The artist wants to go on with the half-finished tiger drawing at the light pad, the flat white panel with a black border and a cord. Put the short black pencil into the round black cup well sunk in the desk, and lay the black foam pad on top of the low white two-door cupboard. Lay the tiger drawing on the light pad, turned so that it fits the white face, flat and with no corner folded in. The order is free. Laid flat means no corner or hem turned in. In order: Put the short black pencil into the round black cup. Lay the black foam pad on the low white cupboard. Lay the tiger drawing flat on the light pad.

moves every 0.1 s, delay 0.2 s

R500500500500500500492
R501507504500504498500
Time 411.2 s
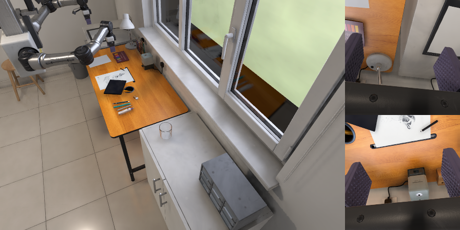C546 R379722648500600500458500591094e354692572 L306713757500600500458500591094e225679765

R502519509499511495485
R502526513499516494500
R502527515500516494479
R503528514499516493500
R503527513499517493489
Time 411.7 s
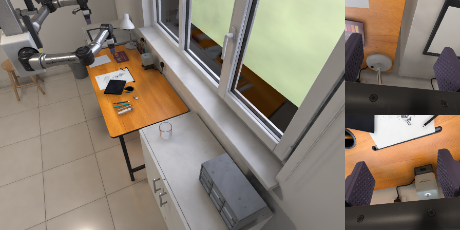C546 R380730652507600498475503597079e354694575 L306713757500600500458500591094e225679765

R503527513499517493500
R503527514500516493493
R503527513500516493500
R503527513499516494492
R503527513499516494500
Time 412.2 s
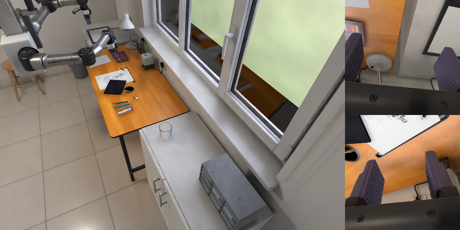C546 R382745660518598493507506600056e354701583 L306713757500600500458500591094e225679765

R502527513499516493493
R502528513499516493500
R502528513500516493494
R502529513499516493500
R501531513499516493495
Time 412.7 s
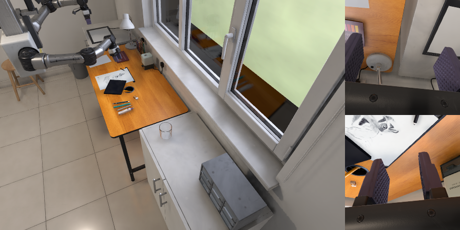C546 R384762668527595483541505591035e350710597 L306713757500600500458500591094e225679765

R500535513499516493500
R500539512500516493500
R500530508500512495500
R499513503
hold
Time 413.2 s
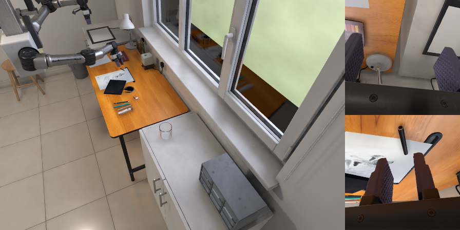C546 R384781674531591472566500575030e342720612 L306713757500600500458500591094e225679765

hold
hold
R500500501
R500501501500500500492
R502507499
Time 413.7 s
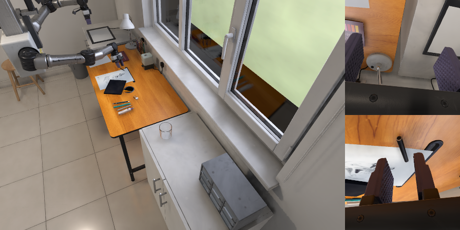C546 R384781674532591472566500575030e341720612 L306713757500600500458500591094e225679765

R504513498500499500500
R502514498
R500512499
R500507500
hold
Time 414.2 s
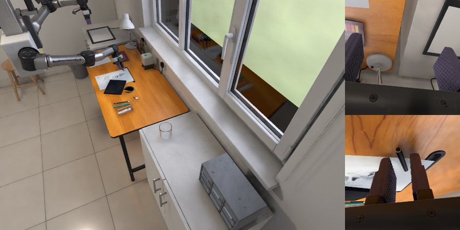C546 R385786673532591472565500576022e340723613 L306713757500600500458500591094e225679765

hold
hold
hold
R500501501
R500500501500500500478
R500499501
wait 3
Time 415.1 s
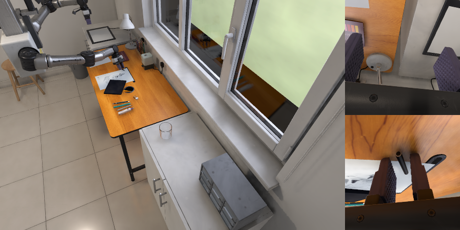C546 R385787674532591472565500576022e340723613 L306713757500600500458500591094e225679765

hold
hold
R500500500
R501497498
R503481490503501503500
R506466481507502506500
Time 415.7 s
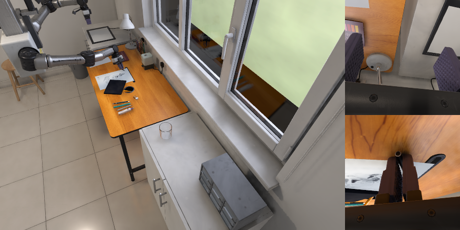C546 R385786674532591473565500576006e340723614 L306713757500600500458500591094e225679765

R510468470510503509500
R512479462511504511500
R512491458512504512500
R512497457512504512500
R513499457512504512500
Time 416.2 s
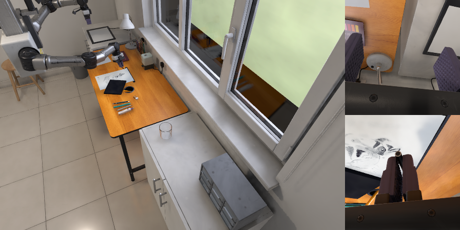C546 R389774662520597484569498573006e350717594 L306713757500600500458500591094e225679765

R513499458513504512500
R513499458513504512500
R512500458512504512500
R513499458512504512500
R513499458513504512500
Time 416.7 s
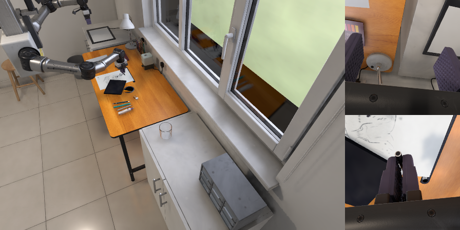C546 R395772638497600508574497567006e353719566 L306713757500600500458500591094e225679765

R513498458513504511500
R513499457512504511500
R513498458512504512500
R512498462511504511500
R508499476507502506500
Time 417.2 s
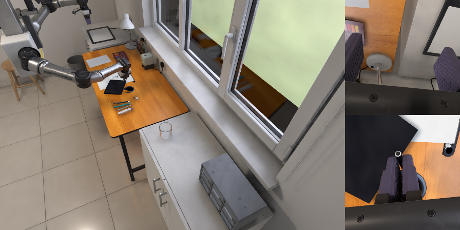C546 R402772614478592533580498560006e350723548 L306713757500600500458500591094e225679765

hold
hold
hold
R500500500
hold
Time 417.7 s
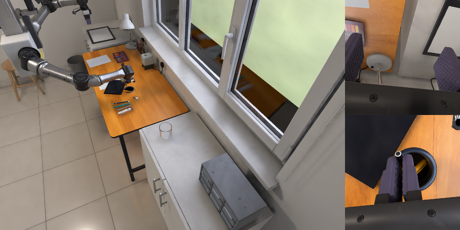C546 R405771604470585543582500557006e348724544 L306713757500600500458500591094e225679765

R500500499
hold
hold
R500519500500500501500
R500537501
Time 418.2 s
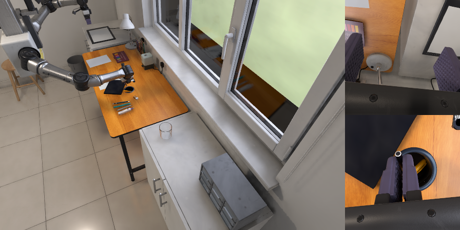C546 R405771604470585543582500557006e348724544 L306713757500600500458500591094e225679765

R499538502
R500528501500500500510
R501515500500500500508
R501504499
hold
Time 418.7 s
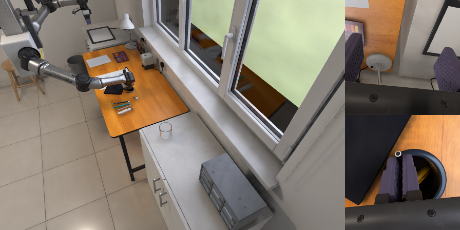C546 R405787604469584543582501557006e348730549 L306713757500600500458500591094e225679765

hold
hold
hold
hold
R500476500
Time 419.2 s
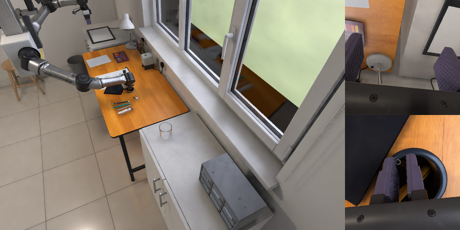C546 R405787604469585543582501557014e348731549 L306713757500600500458500591094e225679765

R499455500500499499506
R495455497500494497500
R488469496499487496513
R484485495499484495500
R483497495499483494511
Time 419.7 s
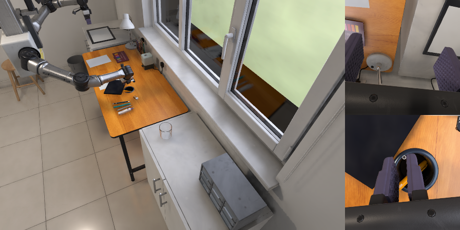C546 R403770603468586540576498565023e348723542 L306713757500600500458500591094e225679765

R484501494499482493500
R484501494500482493506
R484502494500483494500
R484503494499483494507
R484502494499482493500
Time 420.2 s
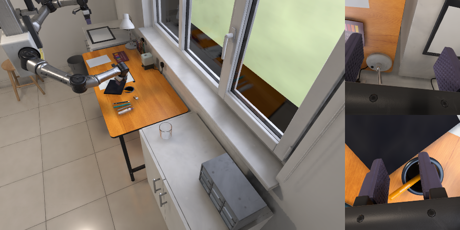C546 R395769600469590529552491585041e346723536 L306713757500600500458500591094e225679765

R484501494499482493507
R484502494499483494500
R485502494499483494507
R485502494499483493500
R485501495499483493507
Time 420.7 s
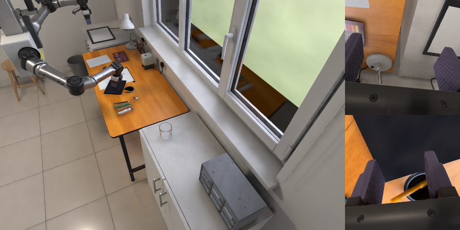C546 R386770597473595517520488597059e344722529 L306713757500600500458500591094e225679765

R485501495499482494500
R485502494499482494505
R485503494499483493500
R484504494499483493504
R484506495499483494500
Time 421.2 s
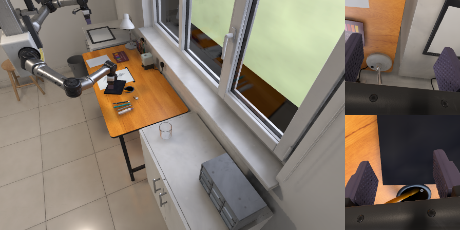C546 R377771594482598507485490598074e341721523 L306713757500600500458500591094e225679765

R485508495499483494500
R485510495500482494500
R485512495500482494500
R485514495499483493500
R486514496499484493503
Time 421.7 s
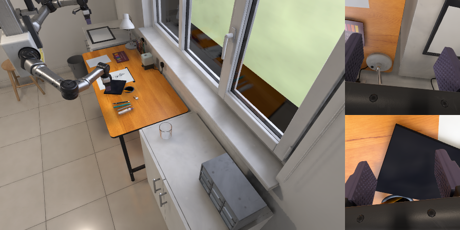C546 R369775591493600502452495588078e337721518 L306713757500600500458500591094e225679765

R492509497499490496500
hold
hold
R500499500
hold
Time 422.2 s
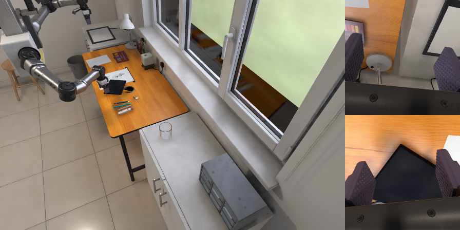C546 R364780590501600500436501577081e335722515 L306713757500600500458500591094e225679765

hold
hold
hold
hold
R501511501
R502521501501500501500
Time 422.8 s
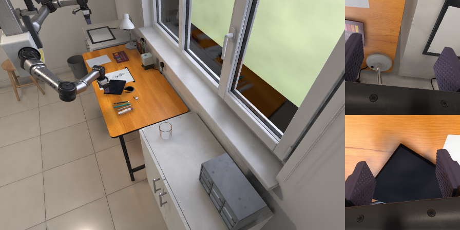C546 R364780590500600500437501577081e335722514 L306713757500600500458500591094e225679765

R501522501
R500517500
R500509500
hold
R500502500
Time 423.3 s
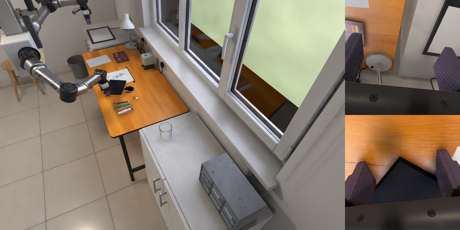C546 R364789590500600500437500577081e335725516 L306713757500600500458500591094e225679765

hold
R500502500500500500460
R500502500500500500460
R500502500500500500460
hold
R500502499500500500460
R501502498500500500490
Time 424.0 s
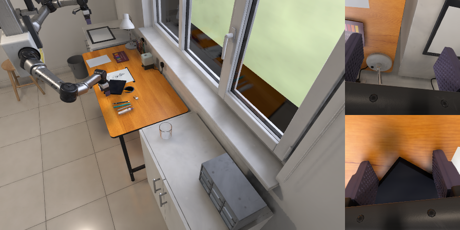C546 R364789590500600500436500577068e335725516 L306713757500600500458500591094e225679765

R501502499500500500490
R499502500500500500490
R498502501500500500490
R500502499500500500490
R502502497500500500490
